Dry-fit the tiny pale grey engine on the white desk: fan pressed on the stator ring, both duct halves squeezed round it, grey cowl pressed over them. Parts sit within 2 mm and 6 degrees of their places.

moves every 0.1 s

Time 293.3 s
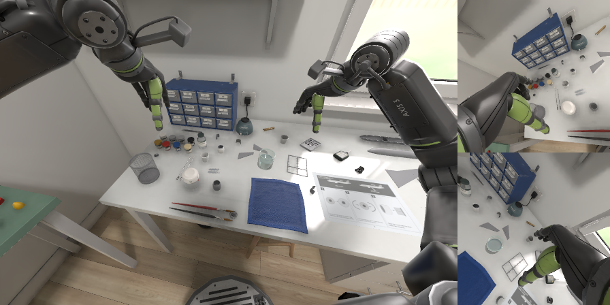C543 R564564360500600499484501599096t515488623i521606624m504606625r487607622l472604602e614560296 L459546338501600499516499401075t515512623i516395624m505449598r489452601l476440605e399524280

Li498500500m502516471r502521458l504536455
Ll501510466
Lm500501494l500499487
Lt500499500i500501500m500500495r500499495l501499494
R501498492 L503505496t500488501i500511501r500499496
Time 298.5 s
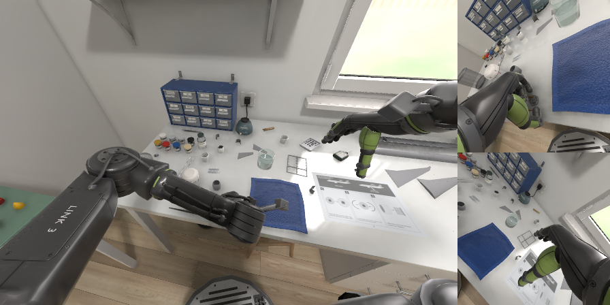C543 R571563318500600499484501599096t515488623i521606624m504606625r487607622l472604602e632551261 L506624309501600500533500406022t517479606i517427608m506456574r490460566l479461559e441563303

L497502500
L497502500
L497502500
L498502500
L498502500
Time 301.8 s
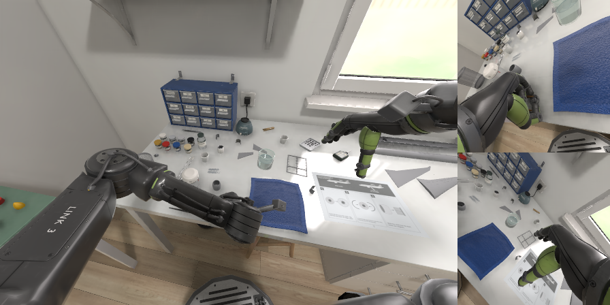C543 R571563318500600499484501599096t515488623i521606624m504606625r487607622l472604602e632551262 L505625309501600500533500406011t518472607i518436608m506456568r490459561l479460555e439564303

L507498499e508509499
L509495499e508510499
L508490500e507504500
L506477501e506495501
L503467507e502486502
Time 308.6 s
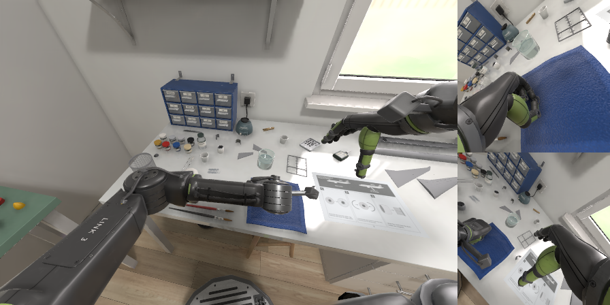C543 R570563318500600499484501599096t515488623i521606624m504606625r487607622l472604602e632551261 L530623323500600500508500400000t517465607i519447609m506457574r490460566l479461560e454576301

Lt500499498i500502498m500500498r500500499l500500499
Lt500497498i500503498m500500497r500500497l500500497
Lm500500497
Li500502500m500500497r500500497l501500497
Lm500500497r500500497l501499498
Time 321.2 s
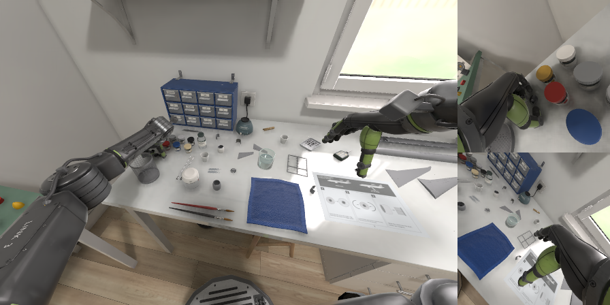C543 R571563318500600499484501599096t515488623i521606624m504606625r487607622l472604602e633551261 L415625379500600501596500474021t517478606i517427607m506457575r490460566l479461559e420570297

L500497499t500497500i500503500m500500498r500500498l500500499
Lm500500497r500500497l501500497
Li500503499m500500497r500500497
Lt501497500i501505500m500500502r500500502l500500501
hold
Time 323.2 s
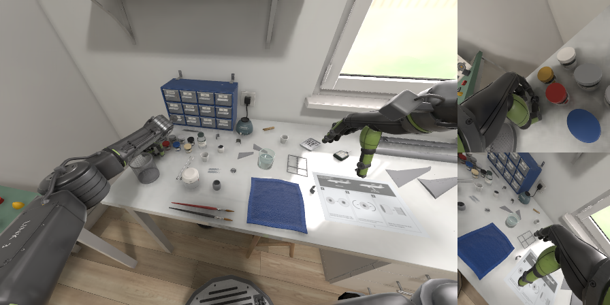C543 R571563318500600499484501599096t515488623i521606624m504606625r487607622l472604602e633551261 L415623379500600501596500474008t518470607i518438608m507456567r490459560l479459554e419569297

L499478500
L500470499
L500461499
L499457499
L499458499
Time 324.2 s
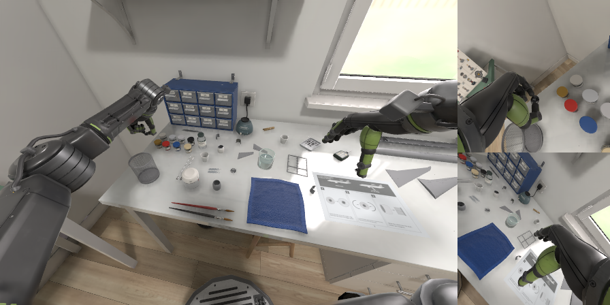C543 R571563318500600499484501599096t515488623i521606624m504606625r487607622l472604602e633551261 L416594379500600500596500473008t518470607i518438608m507456567r490459560l479459554e418555298

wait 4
L499500499
hold
hold
hold
B502501496
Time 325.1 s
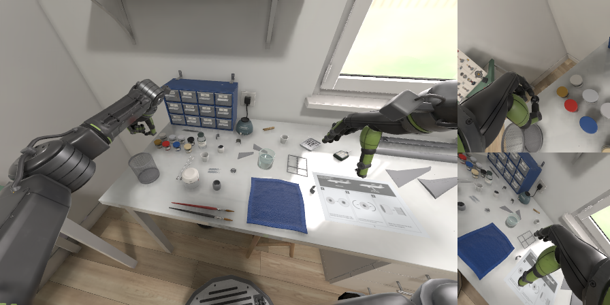C543 R571563318500600499484501599096t515488623i521606624m504606625r487607622l472604602e633551261 L416594379500600501596500473008t518470607i518438608m507456567r490459560l479459554e418556298

B506502483
B512504466
B518506451
B522507440
B524508435
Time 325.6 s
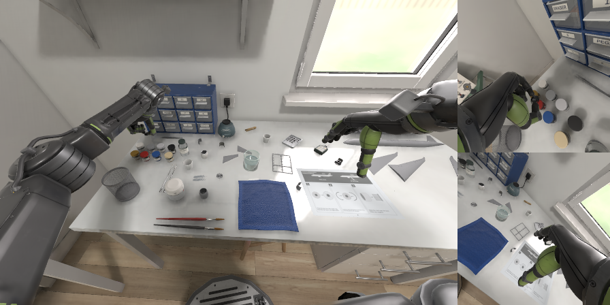C542 R569561316500600499489501599096t515488623i521606624m504606625r487607622l472604602e629549259 L417592383500600501595500469008t518470607i518438608m507456567r490459560l479459554e414553299

B524508436
B521507442
B517505453
B511503469
B505501487
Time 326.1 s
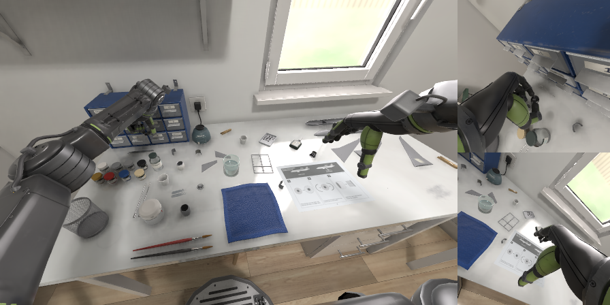C542 R569562317500600499486501599096t515488623i521606624m504606625r487607622l472604602e630550258 L415593380500600500596500472008t518470607i518438608m507456567r490459560l479459554e415555298

hold
hold
hold
hold
hold
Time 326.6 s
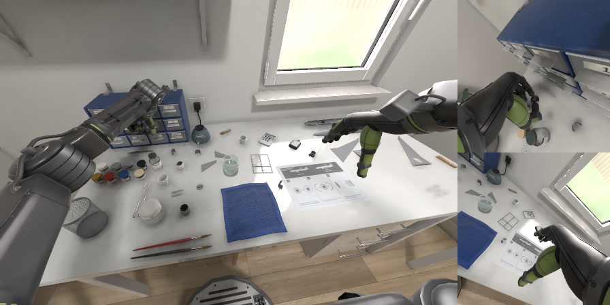C542 R568562317500600499486501599096t515488623i521606624m504606625r487607622l472604602e630550260 L414593380500600500596500472008t518470607i518438608m507456567r490459560l479459554e415555299

hold
hold
L508501492499504498500
L518503484498508496500
L526505476498512495500
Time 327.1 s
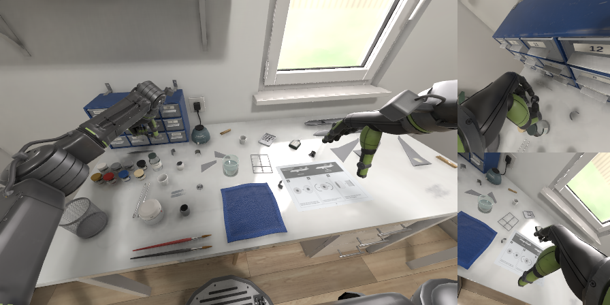C542 R568562317500600499486501599096t515488623i521606624m504606625r487607622l472604602e630550259 L419594375503600499593496464008t518470607i518438608m507456567r490459560l479459554e412557298

L533506471497515493500
L537506469496516492500
L538506468496517492500
L539507467496517492500e488508492
L539506468495517492500e492506494
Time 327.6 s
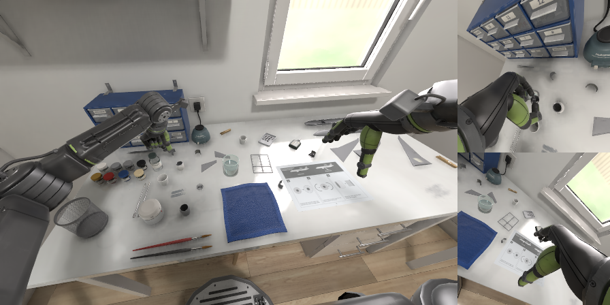C542 R568562317500600499486501599096t515488623i521606624m504606625r487607622l472604602e630550260 L440598358515598490577482438008t518470607i518438608m507456567r490459560l479459554e402563292

L538506468495517493500e494501496
L538506468496517492500e494500496
L538506468496517492500
L538507468496517492500
L537512470496515493500
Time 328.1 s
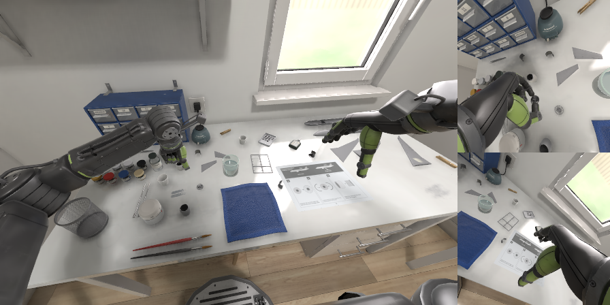C542 R568562317500600499486501599096t515488623i521606624m504606625r487607622l472604602e630550260 L461602341522595477550469419008t518470607i518438608m507456567r490459560l479459554e400566291

L532516474497512494500
L519518483498509496500
L507518493499505498500
L500511498499502499500
hold
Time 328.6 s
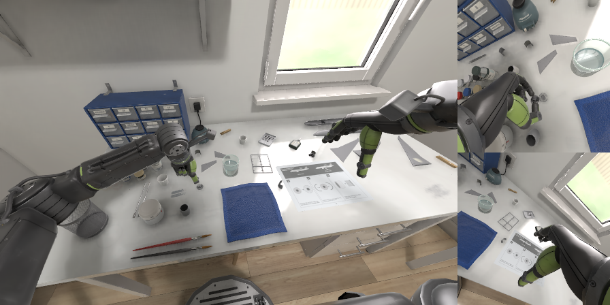C542 R568562317500600499486501599096t515488623i521606624m504606625r487607622l472604602e630551260 L469610335524593472539464415008t518470607i518438608m507456567r490459560l479459554e402572290

hold
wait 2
L502509501
L504520502
L503522502
L501517501500500499500
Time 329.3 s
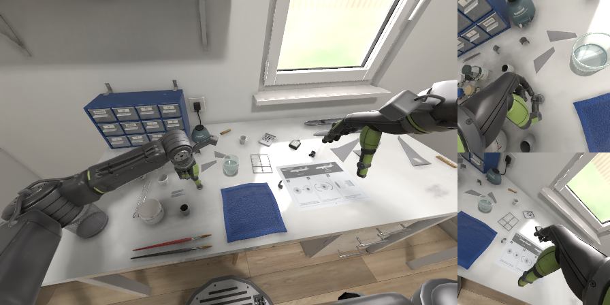C542 R568562317500600499486501599096t515488623i521606624m504606625r487607622l472604602e630550260 L470617336524593471539464415008t518470607i518438608m507456567r490459560l479459554e403576289

L500509500
hold
L499499499501500500500
hold
hold
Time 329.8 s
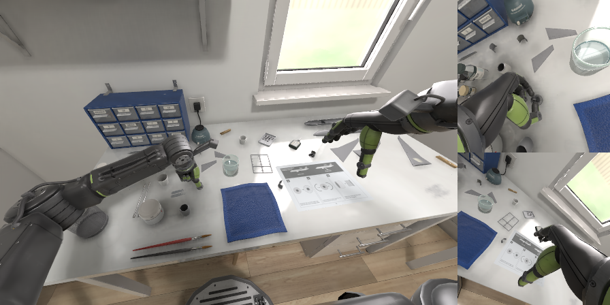C542 R568562317500600499486501599096t515488623i521606624m504606625r487607622l472604602e630551260 L470619336524593472539464415008t518470607i518438608m507456567r490459560l479459554e403577289

L499500499
L500502499
L501503499
L500503499
L499502499
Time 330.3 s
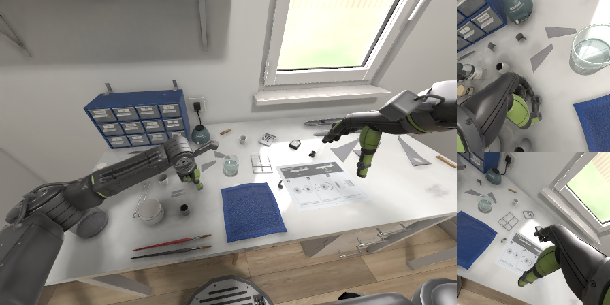C542 R568562317500600499486501599096t515488623i521606624m504606625r487607622l472604602e630550260 L470621336524593472539464415008t518470607i518438608m507456567r490459560l479459554e403578289

L498501499
L498501499
L499502499
L499502499
L499499499
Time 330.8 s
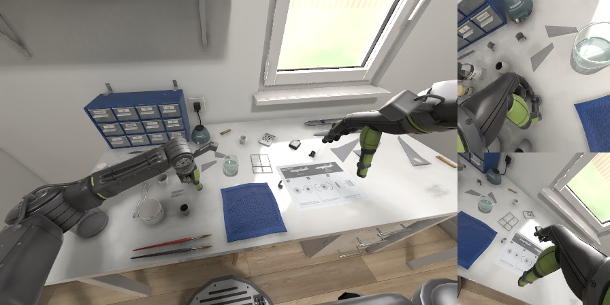C542 R568562317500600499486501599096t515488623i521606624m504606625r487607622l472604602e630550260 L470621336525593472539464415008t518470607i518438608m507456567r490459560l479459554e402578288

hold
hold
hold
hold
hold
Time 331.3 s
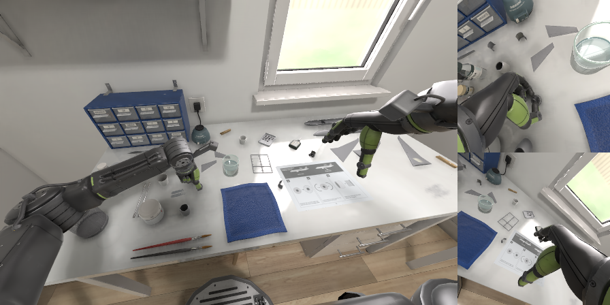C542 R568562317500600499486501599096t515488623i521606624m504606625r487607622l472604602e630551260 L470621336524593472539464415008t518470607i518438608m507456567r490459560l479459554e402578288

hold
hold
hold
hold
hold
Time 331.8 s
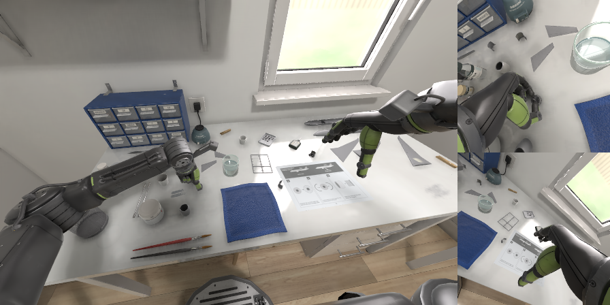C542 R568562317500600499486501599096t515488623i521606624m504606625r487607622l472604602e630551260 L470621336524593472539464415008t518470607i518438608m507456567r490459560l479459554e402578288

L500500499501500501500
L500500499504500502500
L500499498508501503500
L500499497512501505500
L501500497514501506500
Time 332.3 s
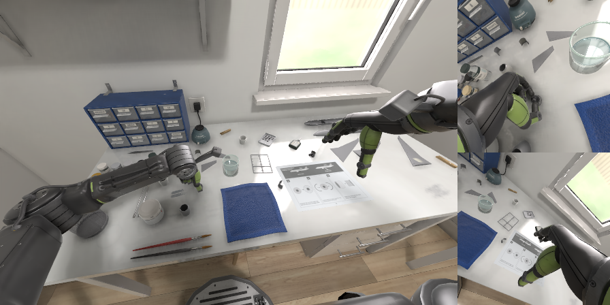C542 R568562317500600499486501599096t515488623i521606624m504606625r487607622l472604602e630550260 L470621336518597485540479411008t518470607i518438608m507456567r490459560l479459554e402579288

L501500497515501506500
L500500498513501505500
L500499498509501503500
L500499499506500502500
L499500499
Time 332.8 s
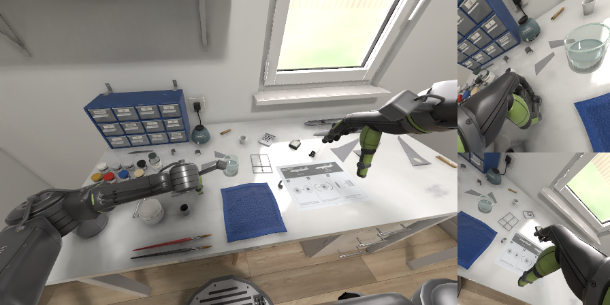C542 R568562317500600499486501599096t515488623i521606624m504606625r487607622l472604602e630551260 L470622336511599503540499408008t518470607i518438608m507456567r490459560l479459554e402580287

L499501499
hold
L500501500
L500501500
L499502499
hold
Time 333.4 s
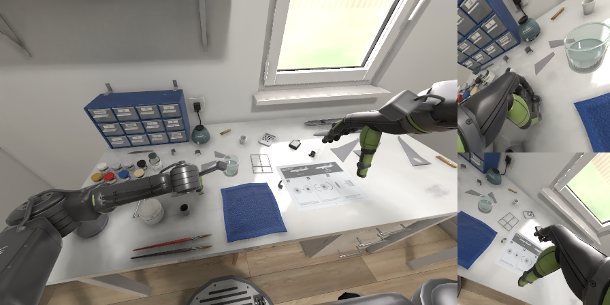C542 R568562317500600499486501599096t515488623i521606624m504606625r487607622l472604602e630550260 L470622336511599504540499408008t518470607i518438608m507456567r490459560l479459554e402580287

L499499500
hold
hold
L500500499
hold
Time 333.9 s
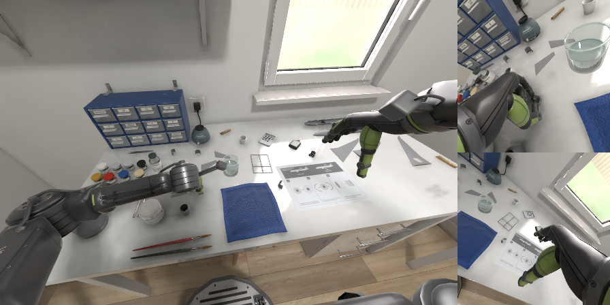C542 R568562317500600499486501599096t515488623i521606624m504606625r487607622l472604602e630550260 L470622336511599503540499408008t518470607i518438608m507456567r490459560l479459554e402580287

hold
Lt499499499i500503499
Lt500499500i500501500
Lt500502500i500498500
Lt500505501i500496500
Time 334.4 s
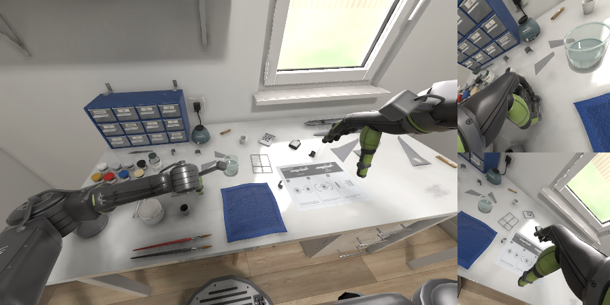C542 R568562317500600499486501599096t515488623i521606624m504606625r487607622l472604602e630551260 L470622336511599503540499408009t517471607i518437608m507456567r490459560l479459554e402580287

Lt499507500i499491500m500500501r500500501l500500501
Lt499504500i499493500m500500504r500500502l500500502
Lm500500505r500500504l500500503
Lt500500499m500500505r500500504l500500502
Lr500500502l500500502
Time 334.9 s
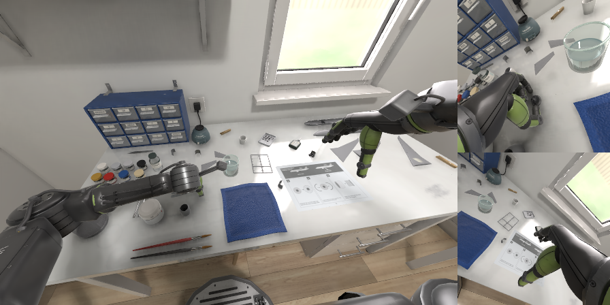C542 R568562317500600499486501599096t515488623i521606624m504606625r487607622l472604602e630551260 L470622336511599503540499408018t517476607i517429608m507457573r490459564l478460557e402580287

Li500501500r500500502
hold
Ll500501501
hold
L499495499
L499484499l501501501
L499472500500501500500
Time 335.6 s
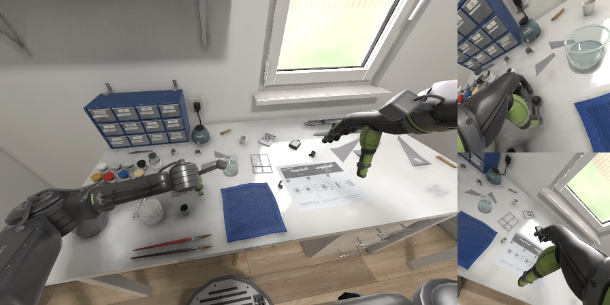C542 R568562317500600499486501599096t515488623i521606624m504606625r487607622l472604602e630550260 L470619336511599503540499408018t517476606i517430608m507457574r490459566l478461559e402579288

L498461502500502501500
L493460508500503501500t500502500i500497499
L481471521500506502500
L470485532500508502500i500498500e484483493
L466494537500509502500
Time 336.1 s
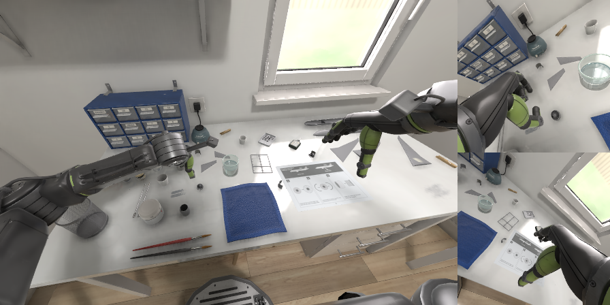C542 R568562317500600499486501599096t515488623i521606624m504606625r487607622l472604602e629550260 L463604344508600502532499405021t517478606i517428607m507457574r490459566l479461560e397570288

L465500539500510503500
L466502539500510503500
L466502538500510503500
L466502538500511503500
L466502538500511503500
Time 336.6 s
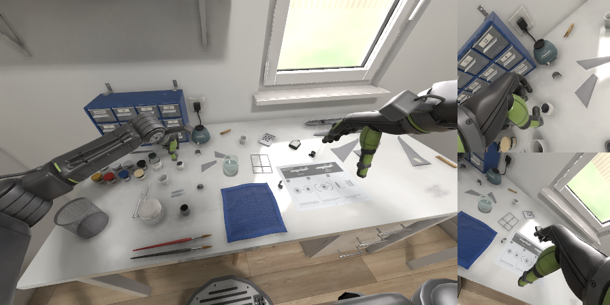C542 R568562317500600499486501599096t515488623i521606624m504606625r487607622l472604602e630550260 L445604366504600500512499401021t517478606i517428608m507457574r490459566l479461560e394567285

L468501536501510503500
L473501530501508502500
L480501522500506502500
L488500513500504501500
L494499505
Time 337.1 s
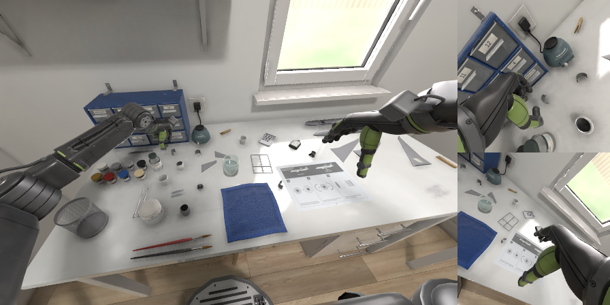C542 R569562317500600499486501599096t515488623i521606624m504606625r487607622l472604602e630550259 L432605380500600499498499400021t517478606i517428608m507457574r490459566l479461560e397566288

hold
hold
L500500499
hold
hold
hold
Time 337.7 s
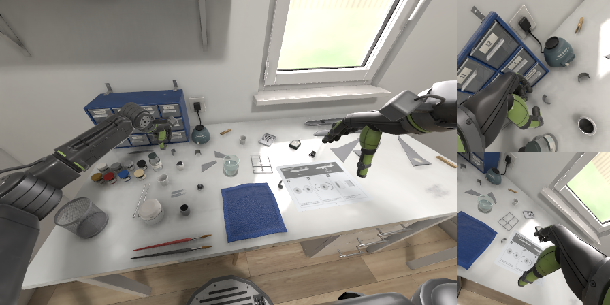C542 R568562317500600499486501599096t515488623i521606624m504606625r487607622l472604602e630550259 L432605381500600499498499400021t517478606i517428608m507457574r490459566l479461560e397566288

L502510502501502500500e502501502
L503522506501505500500
L503529506500505500500
L503531505500504500500
L502526502
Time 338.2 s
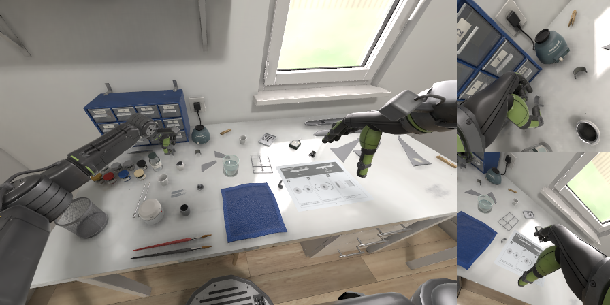C542 R568562317500600499486501599096t515488623i521606624m504606625r487607622l472604602e630550260 L433617384500600500492500400021t517478606i517428608m507457574r490459566l479461560e400570289

L500518500
L499509499
L499502499
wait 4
Li500501499
L499498500t500498500i500502499m500500499r500500499l500499498
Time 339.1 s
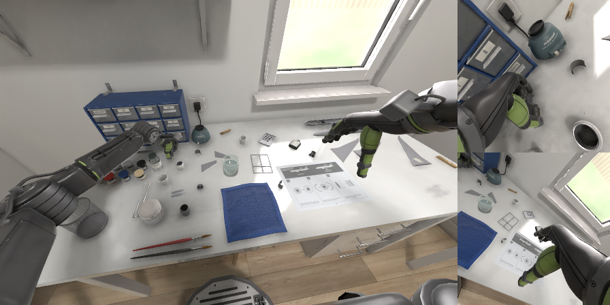C542 R568562317500600499486501599096t515488623i521606624m504606625r487607622l472604602e630550260 L434622384500600500491500400021t517478606i517428608m507457574r490459566l479461560e401573289

Lt500495500i500505500m500500501r500501500l500499500
L499499500
Li500504500r500500501l500500501
Li500505500
Lt501498500i501505500
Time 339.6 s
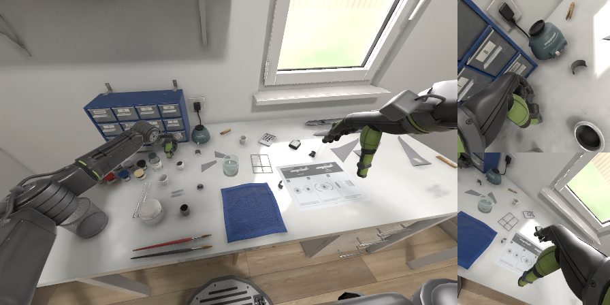C542 R568562317500600499486501599096t515488623i521606624m504606625r487607622l472604602e630550260 L433622384500600500491500400013t517473606i517434608m507457575r490460566l479460560e401573289

Lt501498500i501505500
Lt500500499i500501499m500500499r500500499l500500499
Lm500500497r500500497l500500498
Lt500498499i500502499
Lm500500497r500500497l501500498
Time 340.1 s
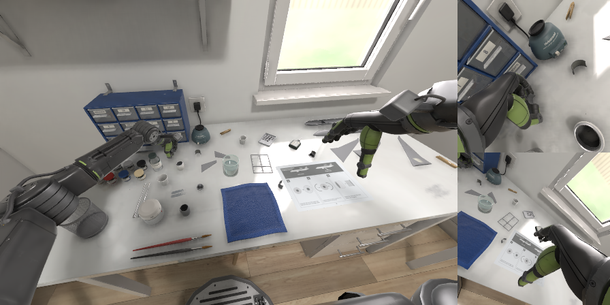C542 R568562317500600499486501599096t515488623i521606624m504606625r487607622l472604602e630550260 L433622384500600500491500400012t517473606i518436607m507457572r490460564l478460558e401573289

Lt500498500m500500498r500499498l501500498
Lm500500498
L499497499
L499491499
L500482499
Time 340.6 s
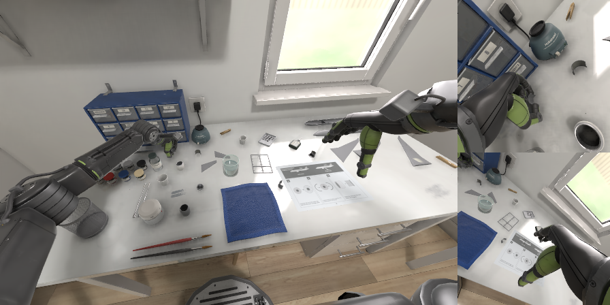C542 R568562317500600499486501599096t515488623i521606624m504606625r487607622l472604602e630550260 L433621384500600500491500400011t517472606i518436608m507457570r490459562l479460556e401572289

L500469499500503500500
L502461496500507500500
L513462483500517500500
L525471468499527500500e484491490
L532483459499533500500e484497488
